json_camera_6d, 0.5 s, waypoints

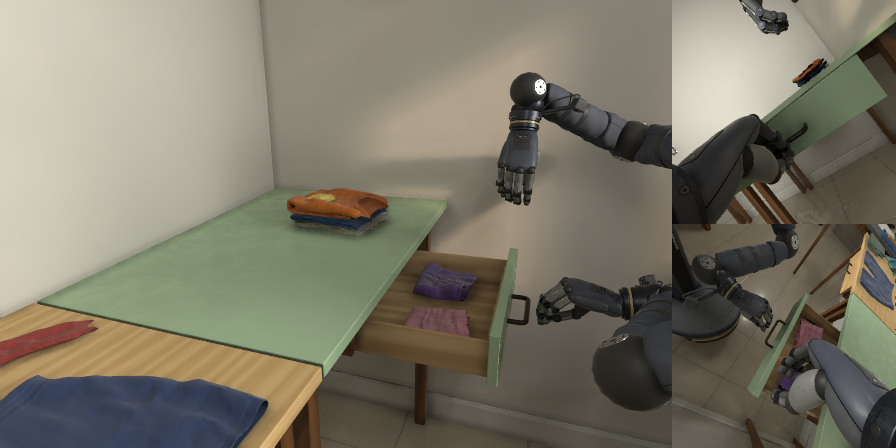R 413 -65 1057, 17 81 56, -41 58 -71, 24, tips 15 27 125, 20 66 126, 4 67 126, -13 67 121, -27 69 109. L 416 183 965, -60 63 50, 69 72 -8, 0, tips 14 -43 122, 22 -52 126, 4 -49 125, -12 -51 122, -27 -53 109. Base. Camera 1201, -4 -95 -31
{"right": {"position": [0.413, -0.065, 1.057], "rotation": [0.897, 0.103, -0.430, -0.406, 0.577, -0.709], "gripper": 0.024, "thumb": [0.015, 0.027, 0.125], "index": [0.020, 0.066, 0.126], "middle": [0.004, 0.067, 0.126], "ring": [-0.013, 0.067, 0.121], "little": [-0.027, 0.069, 0.109]}, "left": {"position": [0.416, 0.183, 0.965], "rotation": [0.408, -0.295, 0.864, 0.693, 0.717, -0.082], "gripper": 0.000, "thumb": [0.014, -0.043, 0.122], "index": [0.022, -0.052, 0.126], "middle": [0.004, -0.049, 0.125], "ring": [-0.012, -0.051, 0.122], "little": [-0.027, -0.053, 0.109]}, "base": [0.000, 0.000, 0.000]}

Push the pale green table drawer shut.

{"right": {"position": [0.413, -0.064, 1.057], "rotation": [0.897, 0.103, -0.430, -0.406, 0.577, -0.709], "gripper": 0.024, "thumb": [0.015, 0.028, 0.125], "index": [0.020, 0.066, 0.126], "middle": [0.004, 0.067, 0.126], "ring": [-0.013, 0.067, 0.121], "little": [-0.027, 0.068, 0.109]}, "left": {"position": [0.407, 0.183, 0.969], "rotation": [0.411, -0.297, 0.862, 0.692, 0.717, -0.083], "gripper": 0.000, "thumb": [0.015, -0.043, 0.123], "index": [0.022, -0.050, 0.125], "middle": [0.004, -0.050, 0.125], "ring": [-0.012, -0.052, 0.122], "little": [-0.027, -0.054, 0.109]}, "base": [0.000, 0.000, 0.000]}
